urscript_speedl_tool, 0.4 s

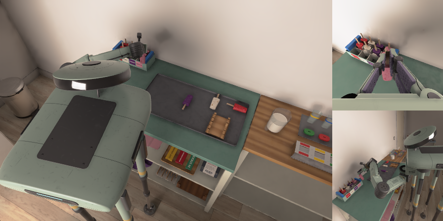R -136 917 1204, 4 57 82, 100 0 -4, 9. Base. Camera 1124, 1 79 61, 100 -2 0

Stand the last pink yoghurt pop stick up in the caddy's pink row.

speedl(in_tool([0.058, -0.064, 0.066, -0.70, 0.67, 0.34]), a=5)
rq_move(241)
set_base([0.000, 0.000, 0.000])
